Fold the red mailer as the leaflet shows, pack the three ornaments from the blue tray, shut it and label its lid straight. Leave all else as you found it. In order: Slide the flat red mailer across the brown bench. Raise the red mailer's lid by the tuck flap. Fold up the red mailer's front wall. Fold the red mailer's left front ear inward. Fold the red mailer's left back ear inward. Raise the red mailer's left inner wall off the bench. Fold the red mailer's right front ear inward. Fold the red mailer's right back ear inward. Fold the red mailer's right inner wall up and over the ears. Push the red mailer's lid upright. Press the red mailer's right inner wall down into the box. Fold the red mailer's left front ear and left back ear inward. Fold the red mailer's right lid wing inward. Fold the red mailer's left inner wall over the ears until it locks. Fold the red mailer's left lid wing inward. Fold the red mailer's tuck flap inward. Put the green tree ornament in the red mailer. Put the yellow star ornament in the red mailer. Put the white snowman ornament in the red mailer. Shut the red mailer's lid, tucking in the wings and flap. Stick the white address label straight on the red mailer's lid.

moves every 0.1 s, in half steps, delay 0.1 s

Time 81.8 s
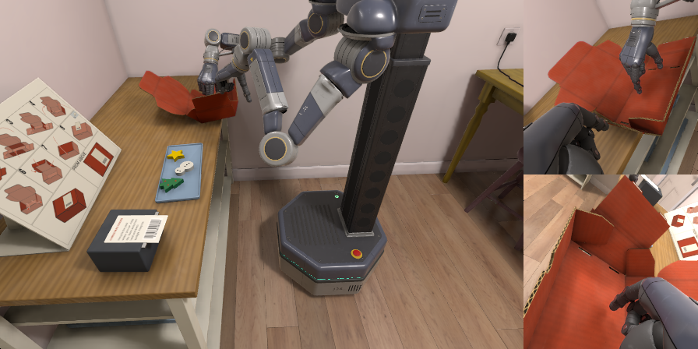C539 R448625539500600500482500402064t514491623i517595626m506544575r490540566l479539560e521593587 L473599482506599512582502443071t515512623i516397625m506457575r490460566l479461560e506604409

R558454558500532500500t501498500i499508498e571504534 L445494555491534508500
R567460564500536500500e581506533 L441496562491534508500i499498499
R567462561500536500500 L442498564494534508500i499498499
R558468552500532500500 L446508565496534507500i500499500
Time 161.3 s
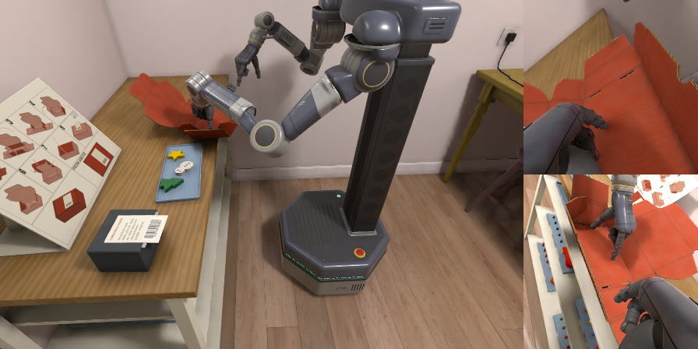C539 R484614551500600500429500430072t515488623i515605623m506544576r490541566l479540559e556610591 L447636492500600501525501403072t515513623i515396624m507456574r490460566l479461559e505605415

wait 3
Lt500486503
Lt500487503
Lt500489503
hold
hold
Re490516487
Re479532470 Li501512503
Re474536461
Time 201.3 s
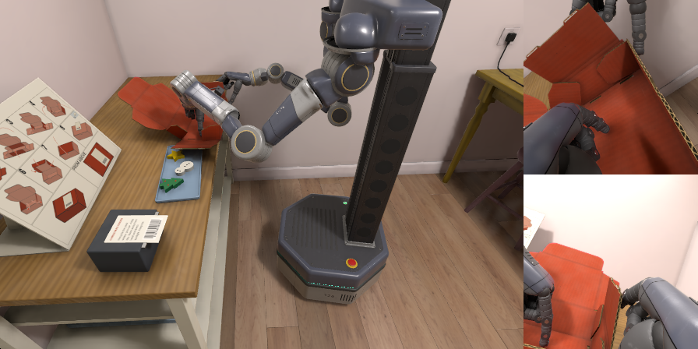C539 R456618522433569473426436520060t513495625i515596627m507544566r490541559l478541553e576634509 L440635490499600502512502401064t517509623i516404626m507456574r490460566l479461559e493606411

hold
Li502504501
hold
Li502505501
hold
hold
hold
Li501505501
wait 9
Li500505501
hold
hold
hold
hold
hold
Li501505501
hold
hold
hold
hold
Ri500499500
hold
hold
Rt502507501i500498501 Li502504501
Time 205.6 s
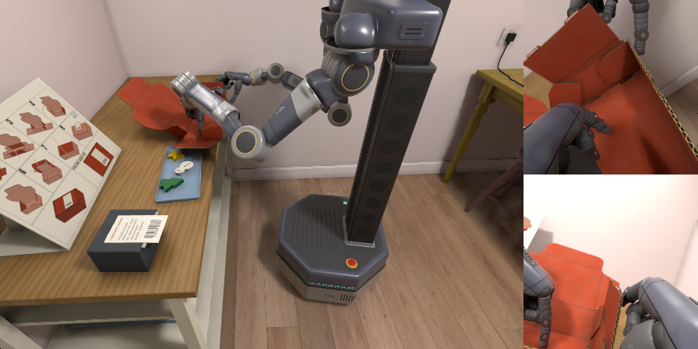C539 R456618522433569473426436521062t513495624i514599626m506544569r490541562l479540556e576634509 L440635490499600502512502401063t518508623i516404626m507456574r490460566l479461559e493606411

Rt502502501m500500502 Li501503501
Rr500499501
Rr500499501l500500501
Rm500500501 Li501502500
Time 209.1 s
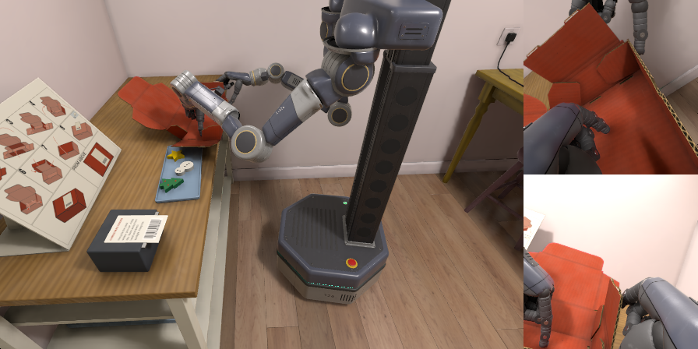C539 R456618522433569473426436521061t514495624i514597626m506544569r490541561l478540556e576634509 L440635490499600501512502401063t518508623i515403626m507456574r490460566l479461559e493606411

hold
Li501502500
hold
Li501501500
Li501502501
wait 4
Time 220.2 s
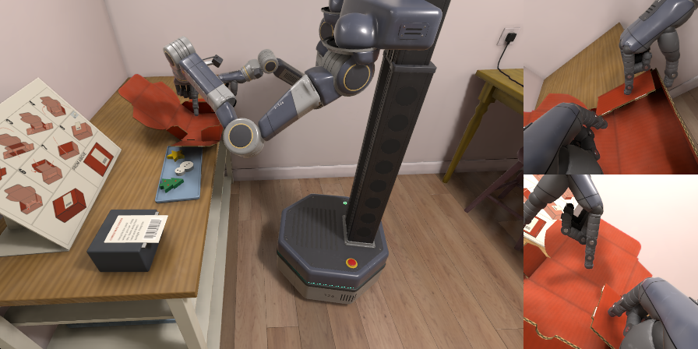C539 R456619511456588483410456501040t515509625i515583629m506544568r490542560l479541555e557633550 L440604479499600501531501405072t515513623i515395624m507456574r490460566l479461559e488596405

Ri500499499 L475434491503464500500
Ri500499499 L453452509506466503500
Ri500499499 L434466524508470506500e481468521
Ri501499499 L426476532511470509500e482470525
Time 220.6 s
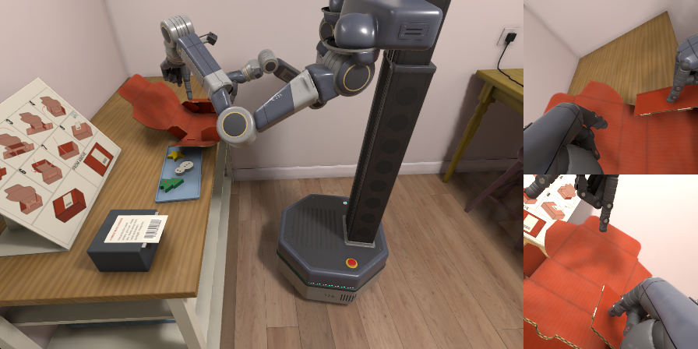C539 R456619511456588483410456501040t515509625i515583629m506544568r490542560l479541555e557633550 L430593480497600504554505416072t515513623i515395624m507456574r490460566l479461559e483588407

Ri501499499 L421480537510470510500
Ri500499499 L419482536510470510500
Ri500499499 L417482538511470512500
Ri500499499 L417484538511472512500
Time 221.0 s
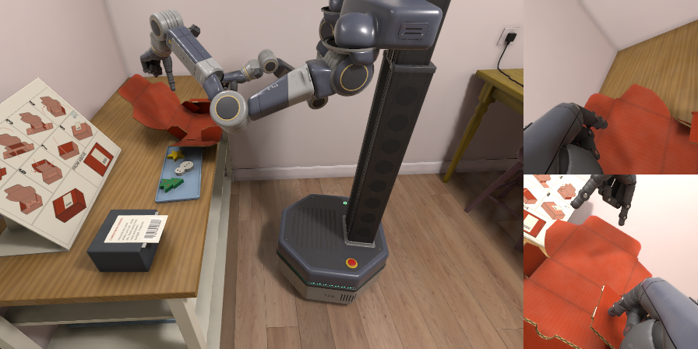C539 R456619511456588483410456501040t515509625i515583629m506544568r490542560l479541555e558633550 L411588488489599510571515431072t515512623i515395624m507456574r490460566l479461559e480582416

Ri501499499 L419494531511474512500
Ri501499499 L419510522510476513500
Ri500499499 L423522515508478514500
Ri500499499 L432532510507482513500
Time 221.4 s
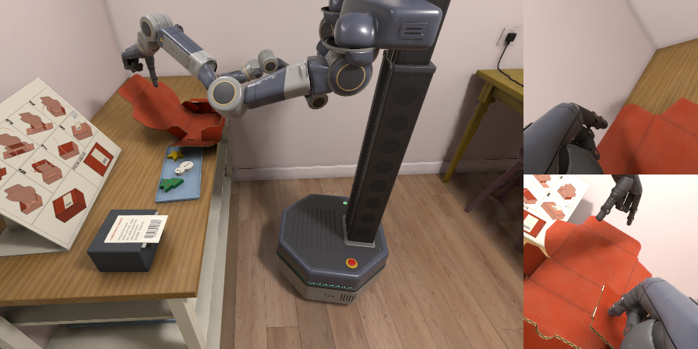C539 R456619511456588483410456501040t515509625i515583629m506544568r490542560l479541555e558633550 L392589494478597515581526447072t515512623i515395624m507456574r490460566l479461559e478578425

Ri500499499 L450544506507488510500
Ri501499499 L474558502503494506500e505520509
Ri500499499 L500550500e506522494
Ri500499499 L523518498499502499500
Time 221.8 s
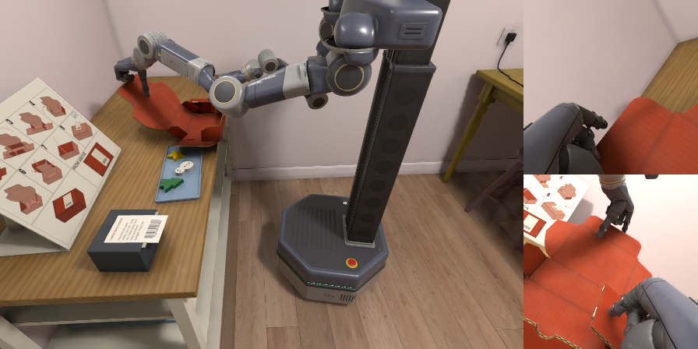C539 R456619511456588483410456501040t515509625i515583629m506544568r490542560l479541555e558633549 L386600495474595515583530453072t515512623i515395624m507456574r490460566l479461559e479581428

Ri500499499 L540488495497506494500
Ri501499499 L551466493495506491500
Ri501499499 L560458493493508490500
Rt501507500i501498499 L564456491493510490500
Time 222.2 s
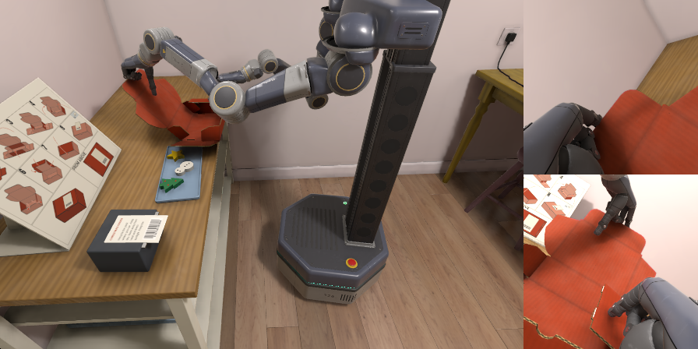C539 R456619511457588483410456501039t515509625i515583629m506544568r490542560l479541555e558633549 L396593494479597514582525448074t515512623i515391622m507456574r490460566l479461559e479582423

Rt501508500i501496499 L564460491492510489500i501505502
Rt501509500i500495499r499500499 L565462493492510489500
Rt501510499i500496498m500500499 L568466493492510489500i501506502e495480486
Rl500500499 L569470492492510489500i501505502
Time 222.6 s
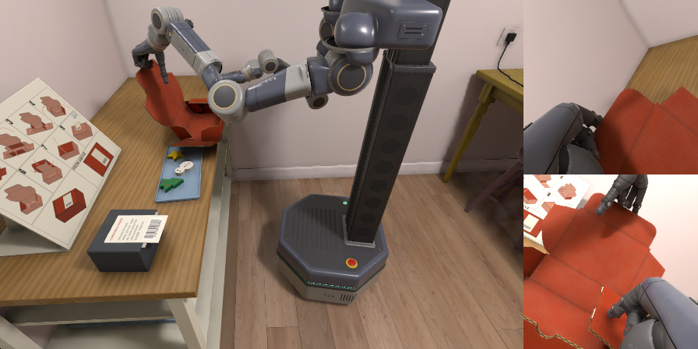C539 R457619511457588483410456501037t515510625i515581629m506544567r490542560l479541554e558633549 L410584493486598510579517442073t515512623i515394623m507456574r490460566l479461559e479579420

Rt501510499i501495498 L571476490490510487500
Rt501513499i501491498 L572478492490510487500
Rt501515498i501488498 L574482493490510490500
Rt502523496i501480496 L572484494492510491500
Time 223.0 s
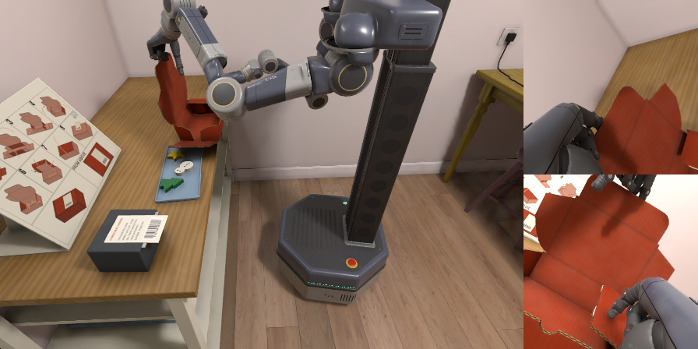C539 R456619511457589483410456501027t515518625i516576626m506544567r490541559l478541554e558633550 L426579491494600505576507435071t515512623i516397625m507456574r490460566l479461559e478577418

Rt501520496i501483496m500501498r500501498l500500499 L565488496493508493500i500499500
Rt501512498i500491498l500501498 L552490497493508493500
Rt500501501i499502501m500501498r500501498 L533494496
Rt500498501i499505501m500499500r501500500l501500500 L514498497i500499499
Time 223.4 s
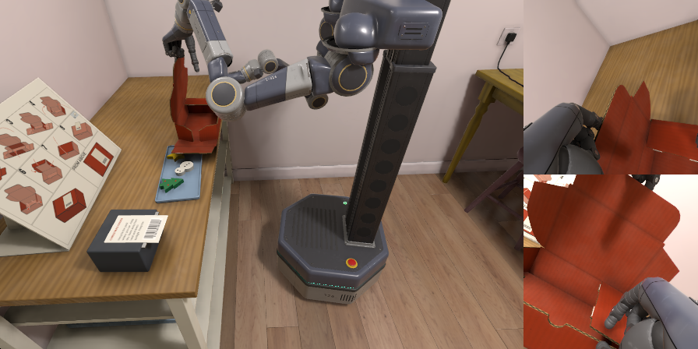C539 R456619511457588483410456501008t515531623i516563624m506545565r490542558l478541552e558633549 L437577490499600500573501431071t515512623i516396624m507456574r490460566l479461559e478577417

Rt500500501i499503501m500499502r500499501l501499501 L504500499
Rr500499502l501499502 Li499498499
Rt500501500m500500503r500499502l500499502 Li499496499
Ri500501501m500500503r500500503l500500502 Li500495498
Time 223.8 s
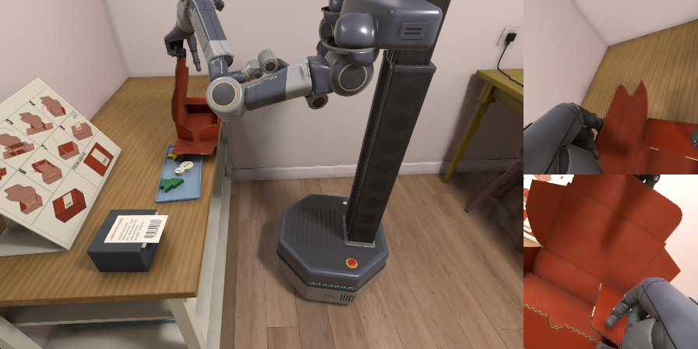C539 R456619511457588483410456501010t515530624i515566625m506544567r490541559l479540554e558633550 L437577490499600500573501431071t515512623i515397624m507456574r490460566l479461559e478577417

R500502500r500500502l500500502
R497506500500498494500t500499500m500500502r500500502 Li501498499
R493510501500498489500t500498500m500500502r500499503l500500502
R491514503500500486500t500497500m500500502r500498503
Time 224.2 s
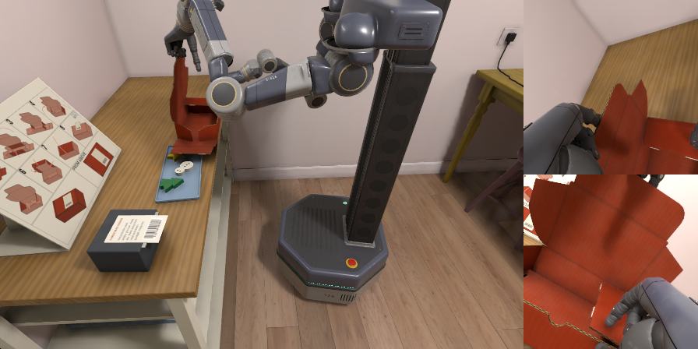C539 R456620511460590483408460500011t515529624i516567625m507543570r490541562l478540556e555631552 L437577490499600500573501431073t515513623i515393623m507456574r490460566l479461559e478577417

R491516503500502483500m500500502r500499503l500500502
R494512503499502484500t500498500i499500500m500500502 Li500501501
R497508503499502487500m500500502l500500501
Rm500500503l501499502
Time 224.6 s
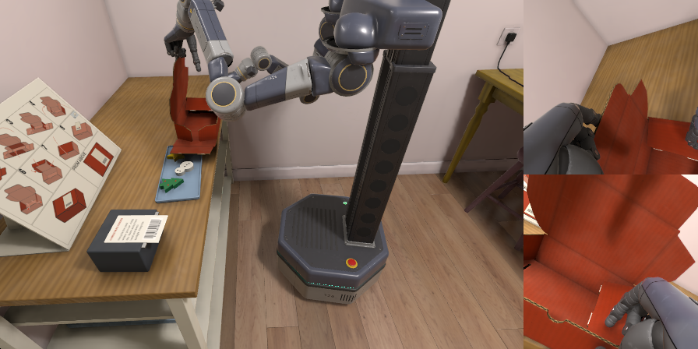C539 R455623511471594483405470501014t515526624i515566625m507543572r490540565l478540558e548628556 L437577490499600500573501431074t515513623i515392623m507456574r490460566l479461559e478577417

R500502500500502497500t500505499i500496499m500500501r500501499l501499500 Li501503501
Rt501507499i501494499m500500497r500500497l501500498 Li501503501
R501502501 Li500503501
Rt501507499m500500497r500500497l500500497
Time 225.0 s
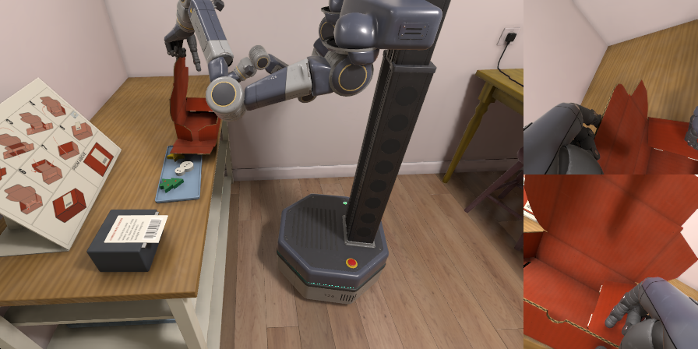C539 R455623511472594483404472502011t515527624i516564625m507543571r490540563l479540557e547628556 L437577490499600500573501431073t515513623i516394623m507456574r490460566l479461559e478577417

Rt500506499m500500497r500500497l500500498
Rt500504500i500499500m500500497l500500498
Rt500502500i499500500r500501499l500501498 Li500502500
Rt500501500i499501500l500501500 Li500503500
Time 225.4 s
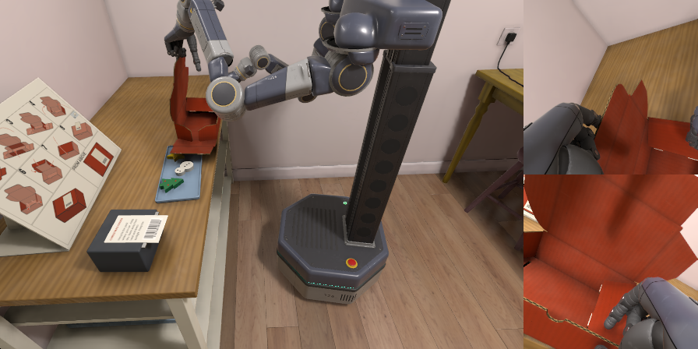C539 R455623511472594483404472502011t516527624i516563625m507543567r491540560l479540554e547628556 L437577490499600500573501431072t515513623i515395624m507456574r490460566l479461559e478577417

R500502500i499502500m500500501r499501501l500500501 Li500503501
Rt500500499m500500502r499500502l500499502 Li501503501
Rm500500503r500500502 Li501505502
Ri500503501m500500503r500500502l501499502 Li501506502
Rt500502500i500501500 Li500505501
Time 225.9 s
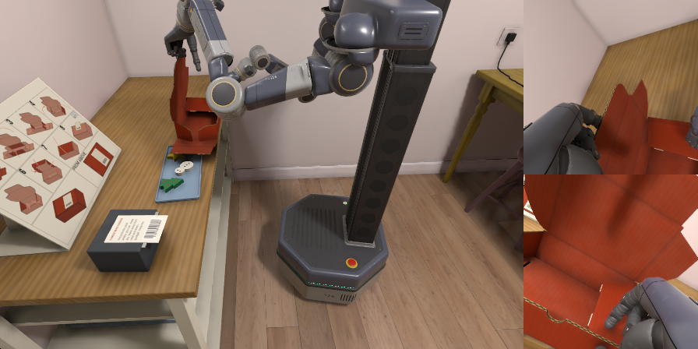C539 R455623511472594483404472502012t515526624i516563624m507543570r490541562l479539556e547628556 L437577490499600500573501431070t515512623i516399625m507456574r490460566l479461559e478577417

Rt500505500i500499500m499500500 Li500505501
Ri500498500m500501498r500501498l500501498
Rt500505499m500500497r500500497 Li500503501
Rt500504499i499499500m500500497r500500497 Li500504501
Rt500503500i499500500m500500499r500500499
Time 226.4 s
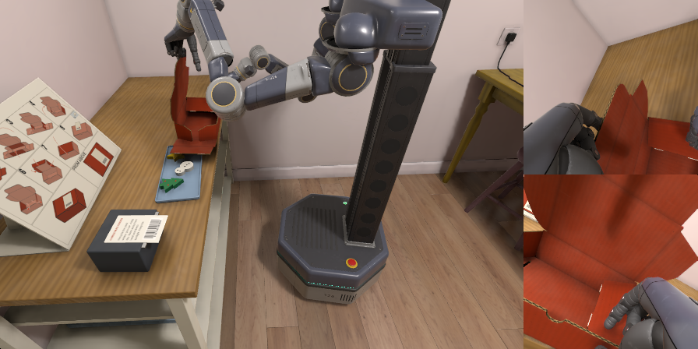C539 R455623511472594483404472502011t515527624i516563625m507543568r490541561l479540555e547628556 L437577490499600500573501431068t515512623i516402626m507456574r490460566l479461559e478577417

Rt500502500i499501500
Rm500500502r500500501l500500501
Rt500501499i500502500r500500502
Rt500501500m500500503r500500502l500499502
Rr500500502
hold
Li499503500
Ri499502501
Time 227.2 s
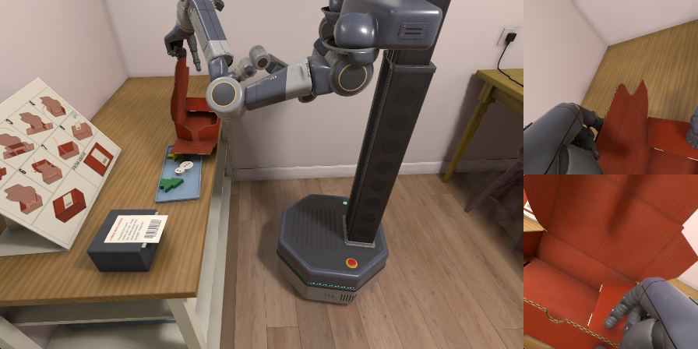C539 R455623511472594483404472502012t515526625i516563624m507544571r490541563l478539557e547628556 L437577490499600500573501431067t515512623i515404626m507456574r490460566l479461559e478577417

Rm500500501
Rr500500501l501500501 Li500502501
Rt500501500
Li501503501
Rm500500501
Li501502500
Ri499503501r500500501
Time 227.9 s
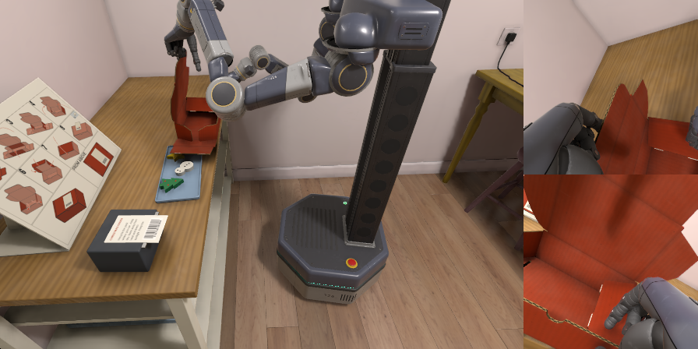C539 R455623511472594483404472502012t515526625i516563625m507543573r490541564l479539558e547628556 L437577490499600500573501431067t515512623i515405626m507456574r490460566l479461559e478577417

Li500501500
hold
hold
Rl500500501
Li501502501
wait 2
L500478500
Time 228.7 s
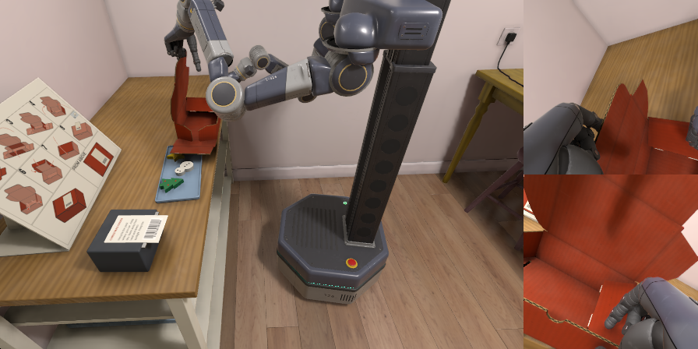C539 R455623511472594483404472502012t515526625i516564625m507543573r490541565l479539559e547628556 L437577490499600500573501431068t515512623i516404626m507456574r490460566l479461559e478577417

L497454500i500501500e493462507
Rt500501499 L499446499i500499500e493458510
L507452496501500501500e496470507
L534474492506498506500i500499499e500498489
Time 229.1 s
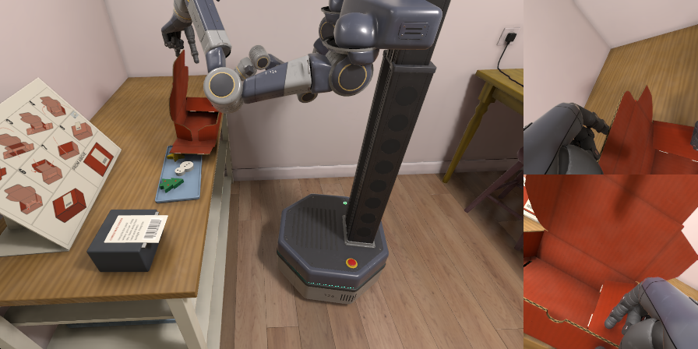C539 R455623511472594483404472502013t515527624i515565626m507543573r490541565l479539559e547628556 L437568490499600500573501431068t515512623i516404626m507456574r490460566l479461559e477569419

Ri500501500m499500502r500500501 L557498487508494509500i500494498e505524473
Rt500499501i500502500 L564518483508494509500i499491498
L551522487506496506500
L526512495i500496499
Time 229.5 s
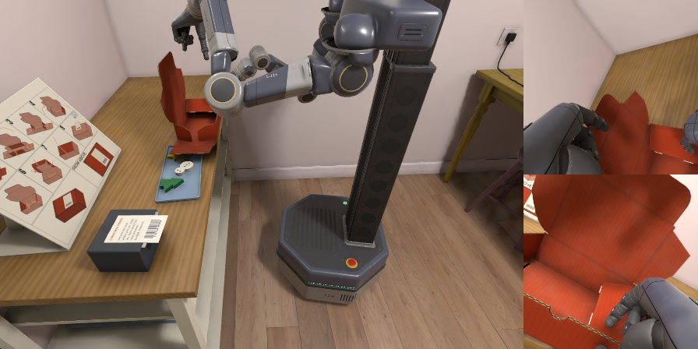C539 R455623511472594483404471502013t515527624i515566625m506543574r490541566l479539559e547628557 L448568488493600506575509434071t515512623i515396624m507456574r490460566l479461559e479576413

hold
Ri499501500
Ri499502500 L503500500500500500500
R503498500 L509510497
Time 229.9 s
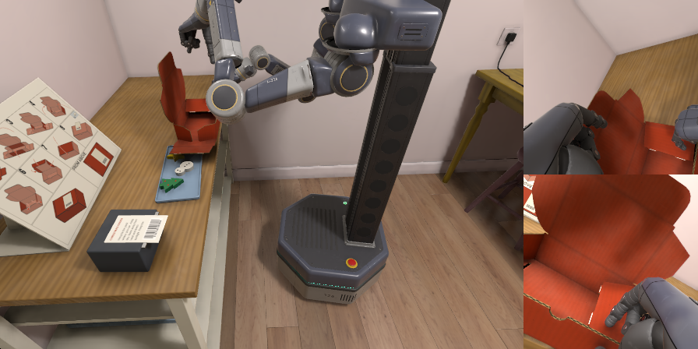C539 R455623511471594483404471502014t515526625i515566625m506543575r490541566l479539559e547628556 L450569487493600506575509434072t515512623i515394624m507456574r490460566l479461559e479577413

Ri499502500 L527542494501500501500
R500500500501500501500 L540570490499500501500
L533584488493498501500
L520588489489498503500
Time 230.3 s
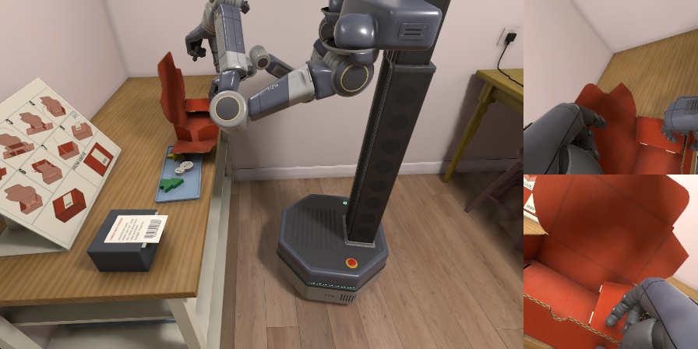C539 R455623511471594483404471502014t515526625i515567625m506544575r490541566l479539559e547628556 L455581486492600505575510435072t515512623i515394624m507456574r490460566l479461559e483588409

L513592493483500502500e522542482
L504590496480500502500e517532486
L494584497482500504500e517528492
L480570500486500503500
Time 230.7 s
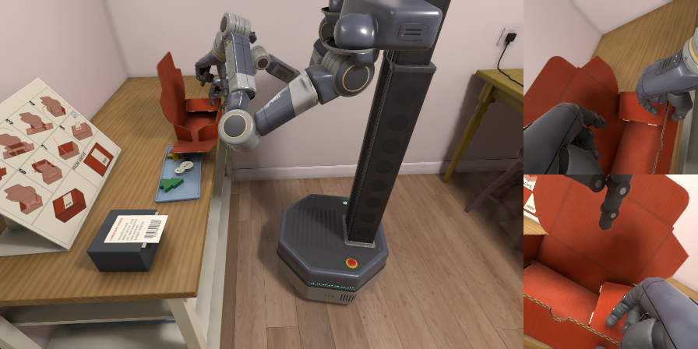C539 R455623511471594483404471502014t515526625i515567625m506544575r490541566l479539559e547628556 L457601484490599492575503434072t515512623i515394624m507456574r490460566l479461559e487596407

L459550503491500503500
L443534507
L446532507
Ri499501501 L457540505
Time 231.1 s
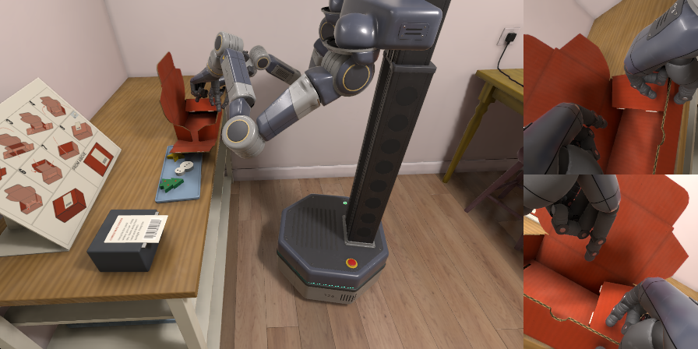C539 R455623511471594483404471502014t515526625i515567625m506544575r490541566l479539559e547628556 L447612485489598487575500434072t515512623i515394624m507456574r490460566l479461559e488598407

L474552502
L490560501e517526492
L497562500e519526490
L500558500
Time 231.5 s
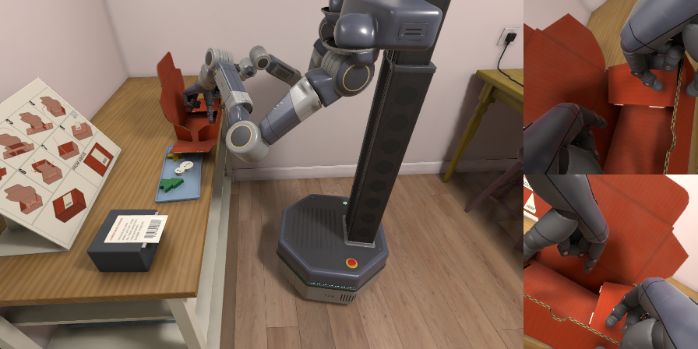C539 R455623511471594483404471502014t515526625i515567626m506543575r490541566l479539559e547628556 L442624485489598487575500434072t515512623i515394624m507456574r490460566l479461559e492604406

L501548499
L501540499
Ri500500499 L501530501
L503524500
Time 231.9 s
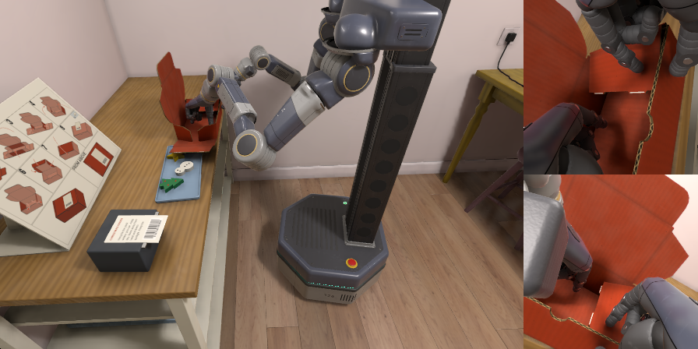C539 R455623511471594483404471502014t515526625i515567626m506543575r490541566l479539559e547628556 L441635485488598487575500434073t515513623i515394624m507456574r490460566l479461559e495608406

L503522500
L503524497t502498501
Lt504497501i501500500
Lt504496502
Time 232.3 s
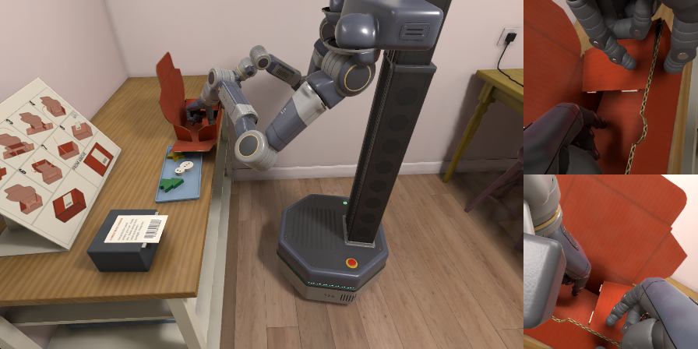C539 R455623511471594483404471502015t515526625i515568625m506544575r490541566l479539559e547628556 L441635486488598487575500434075t512515622i514394624m507456574r490460566l479461559e495608406

Ri500498500 Lt505496502
Lt506495502
hold
Lt506494502i502501500
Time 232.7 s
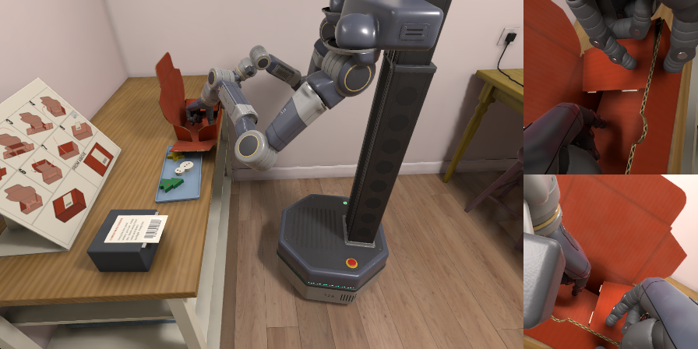C539 R455623511471594483404471502015t515526625i515568625m506543575r490541566l479539559e547628556 L441635486488598487575500434075t513514622i514394623m507456574r490460566l479461559e495608406

Lt506494503i502501501
Ri500498500 Lt507494503
Li502502501
Ri499497500 Lt507493503
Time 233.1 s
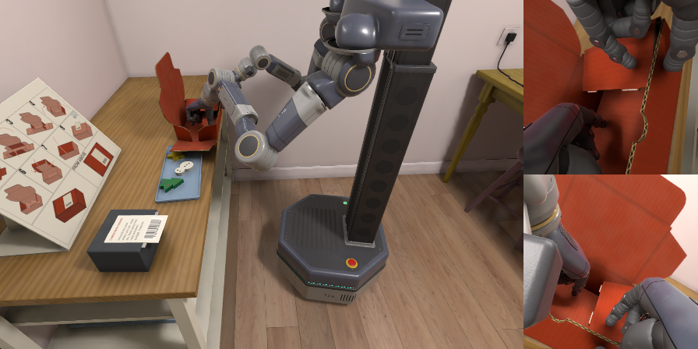C539 R455623511471594483404470502014t515526625i515568626m506543575r490541566l479539559e547628556 L441635486488598487575500434074t514514622i515394623m507456574r490460566l479461559e495608406

Rt500499500i499499500
R501502501500498497500t500491500i499508500 L503522497t507492503
R503502503500492497500t500484499i500518499
R501502504502490496500i500520499 Li502504501
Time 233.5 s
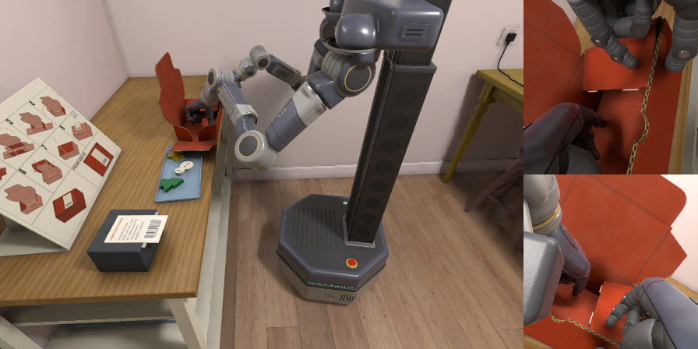C539 R455623511472594483404471500021t515521625i515571626m506543575r490541566l479539559e547628557 L441635486488598487575500434074t514514622i515393623m507456574r490460566l479461559e495608406

R500502506502488496500i500517499 Lt508491503i502505502
R500502506502488496500t500497500i500510499 Li502506502
R501502504502488496500i500504499 Lt508490503i502508502
R501502504502486496500 Li501509502
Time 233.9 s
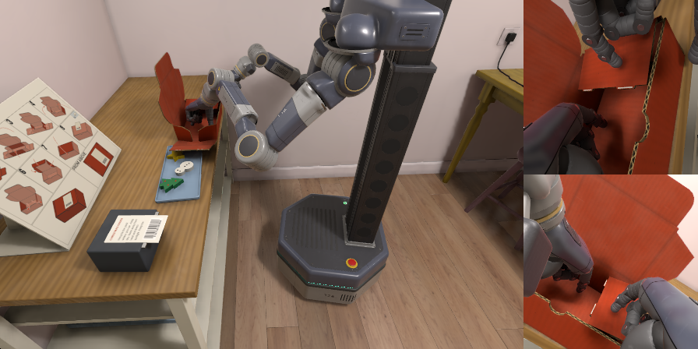C539 R455623513476595482404474491042t515510624i515591624m506543575r490541566l479539559e546627560 L441635485488598487575500434075t515514622i516394623m507456574r490460566l479461559e495608406

R501502504502486496500i500497500 Lt507489503i501510503
R501502504503488494500i500495501 Li501512504
R501502504503488494500i500493501 Lt508487504i501514504
R501504504503486494500i500491502 Li501514504
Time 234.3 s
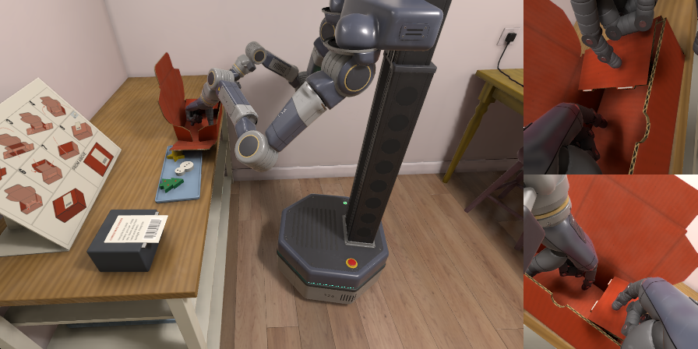C539 R456623514480596482405477481043t515510624i515593624m506543575r490541566l479539559e545624563 L441635486488598487575501434075t515515622i516395624m507456574r490460566l479461559e495608406

R501504504503486494500i500490501 Lt508486504
R498504507503476494500i500490501
R495504513506462494500i500490501 Lt507485504i501513503
R491504517509448497500i500491500
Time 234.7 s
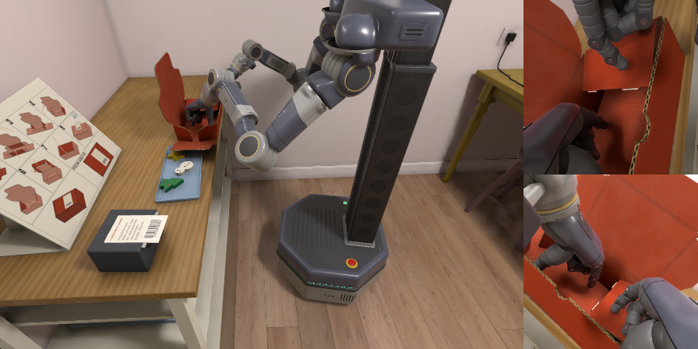C539 R456624515486597481408480465040t515510624i515587625m506543575r490541566l479539559e542620568 L441635486488598487575501434074t515515622i516396624m507456574r490460566l479461559e496608406

R485502519511436497500i500492500 Lt507485504
R480500519510430499500i500493500e448440536 Lt507484504
R474500516508430503500e442440523
R467502512507432504500i500495500
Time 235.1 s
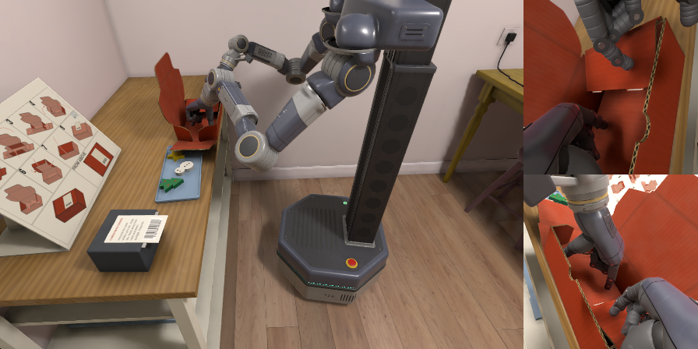C539 R452624519495599484436485425038t515510624i515582626m506543575r490541566l479539559e532609575 L441635486488598487575501434073t515514622i515396624m507456574r490460566l479461559e496608406

R462502509506434506500i500497500 Lt507483505
R463500505504444507500i500499500
R470500501503456506500i499500500 Lt507483505
R483502500503474503500i499501500 Lt507483505
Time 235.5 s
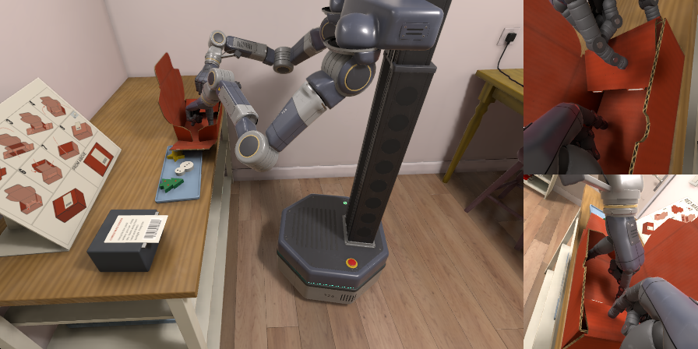C539 R445623521498599486477486404037t515510624i516580626m506543575r490541566l479539559e518598571 L441635486487598487575501434072t515514623i515396624m507456574r490460566l479461559e496608406

R492502500i499502500
R497502500501500501500 Lt507483505
Ri499503499
Lt507483504
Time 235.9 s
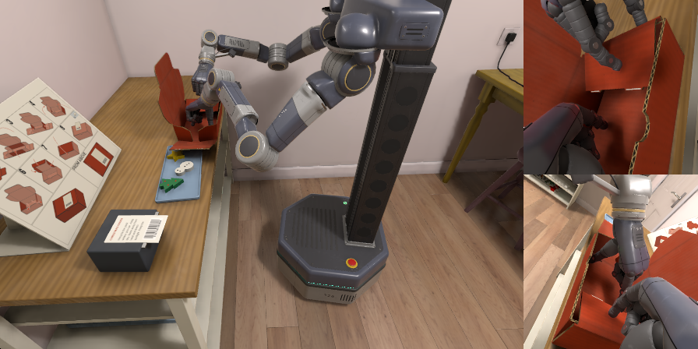C539 R444623521497599486485486402037t515510624i515581626m506543575r490541566l479539559e516597571 L441635485487598487575501434072t515513623i515396624m507456574r490460566l479461559e496608406

Ri499503500
hold
Lt507482504i501512503
hold
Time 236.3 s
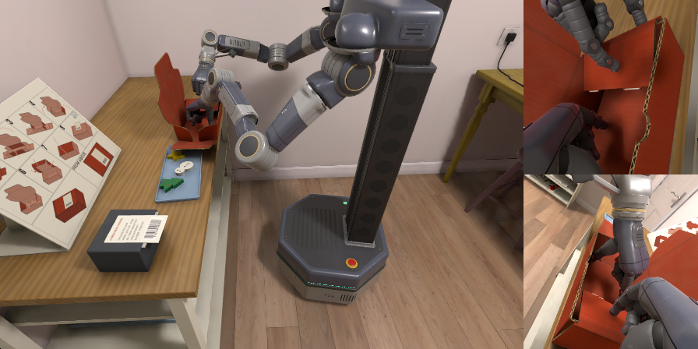C539 R444623521497599486485486402038t515510624i515583625m506543575r490541566l479539559e516597571 L441635485488598487575501434072t515513623i515396624m507456574r490460566l479461559e496608406

Ri500502500
hold
hold
hold
